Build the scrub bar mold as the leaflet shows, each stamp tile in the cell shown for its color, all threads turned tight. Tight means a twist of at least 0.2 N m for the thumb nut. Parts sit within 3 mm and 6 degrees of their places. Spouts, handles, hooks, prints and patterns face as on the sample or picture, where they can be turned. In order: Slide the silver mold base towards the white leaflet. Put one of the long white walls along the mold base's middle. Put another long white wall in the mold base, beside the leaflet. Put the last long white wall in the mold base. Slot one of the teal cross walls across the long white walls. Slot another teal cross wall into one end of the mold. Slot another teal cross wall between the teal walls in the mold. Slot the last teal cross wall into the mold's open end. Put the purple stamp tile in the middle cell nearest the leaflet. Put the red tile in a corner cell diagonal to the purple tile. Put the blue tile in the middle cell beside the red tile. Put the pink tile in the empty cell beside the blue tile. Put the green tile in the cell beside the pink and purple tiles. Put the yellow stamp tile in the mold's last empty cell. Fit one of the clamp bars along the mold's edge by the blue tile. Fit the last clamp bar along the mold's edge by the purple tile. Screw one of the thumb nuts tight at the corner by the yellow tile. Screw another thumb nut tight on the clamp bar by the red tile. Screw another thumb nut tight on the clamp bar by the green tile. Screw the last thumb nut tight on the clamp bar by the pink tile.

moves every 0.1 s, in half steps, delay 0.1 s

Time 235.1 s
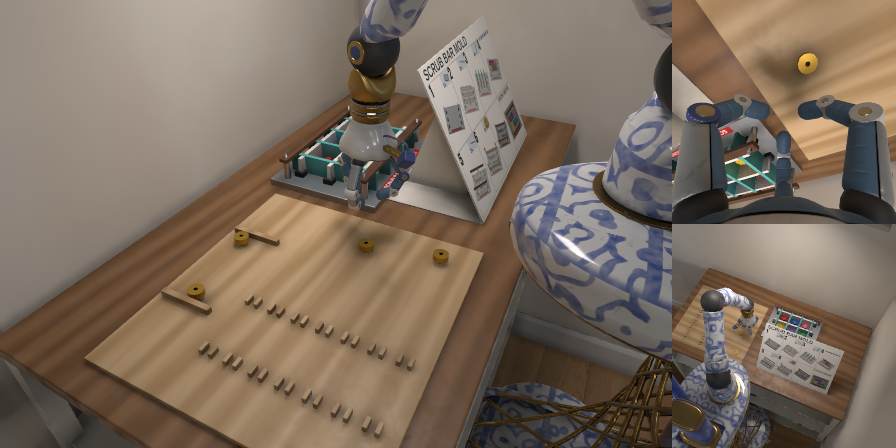C536 R511615420498600501401498490035t500474633i522513633m477513633e550486389

R501534452498494499500
R502528475498496500500
R502522491
R500512498
hold
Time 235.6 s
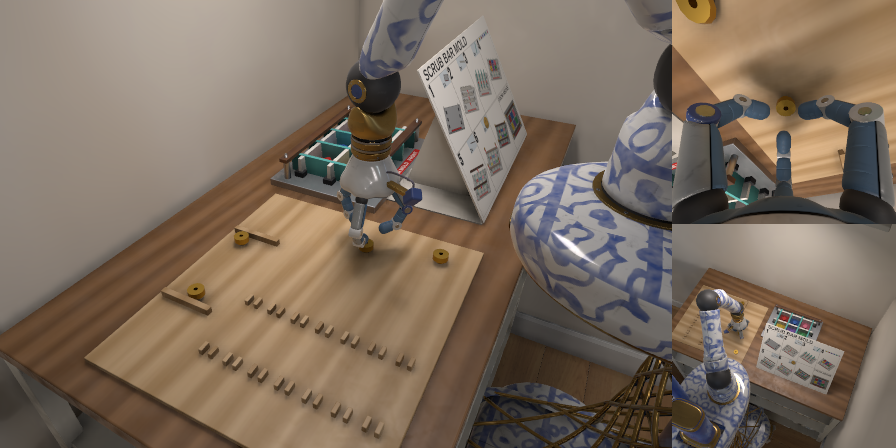C536 R512623408500600500401500484035t500474633i522513633m477513633e547489385

hold
hold
hold
R498516500
R496532501
R496534501
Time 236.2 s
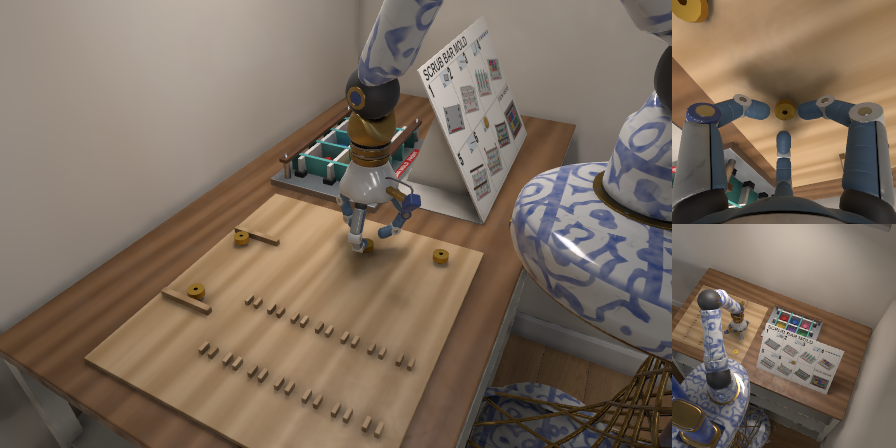C536 R512626408500600500401500484035t500474633i522513633m477513633e546490386

R500526500
R500514500
R500504500
hold
Rt500503500i497498500m503499500
Rt500509500i492496500m507496500
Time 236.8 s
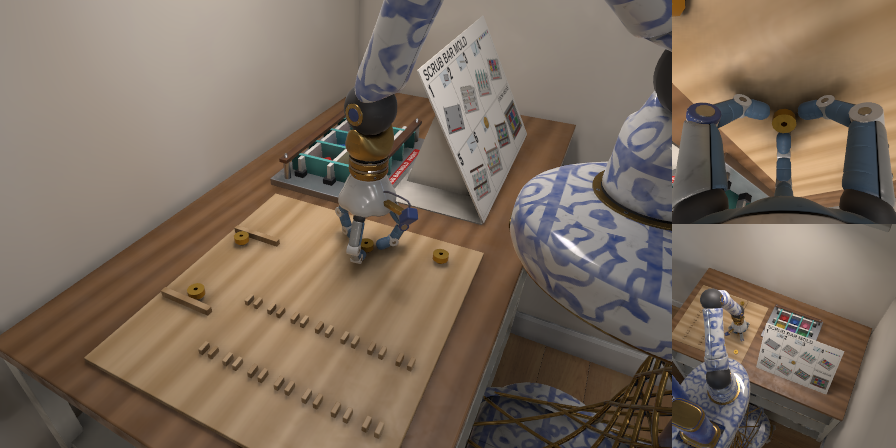C536 R511630408500600500401500484035t500474633i522513633m477513633e542494388

Rt500512500i490494500m511494500
Rt500500499i498499499m502499499
Rt500499498i497498497m502499497
Rt500501496i495497494m504498495
Ri495497496
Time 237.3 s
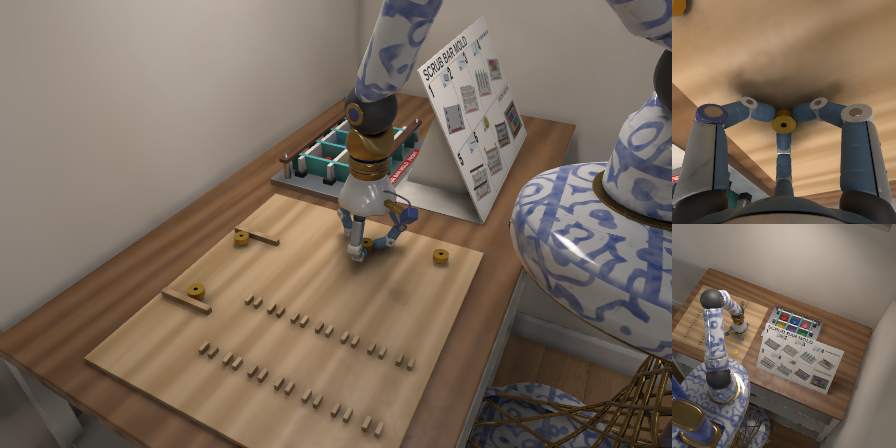C536 R511630408500600500401500484023t500480632i517510633m483510632e542494388

Rt500504498i495497497m506497497
hold
Ri495497498
hold
R500496500t500504499
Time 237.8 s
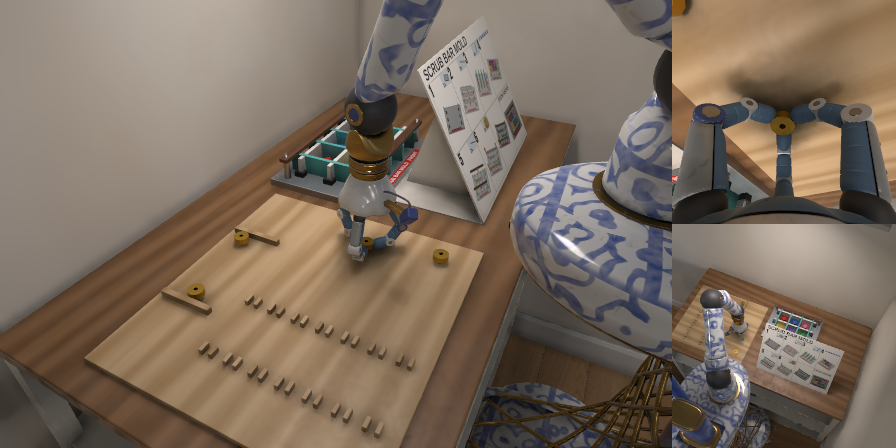C536 R511630408500600500401500484020t500481631i515508631m484509631e542494388

R500484500i494497497
R500468502500498500500m506497497
R500446510t500504498m506496497
R501430522500496498500
R504430542501490498500t500505497i493497496m507496496
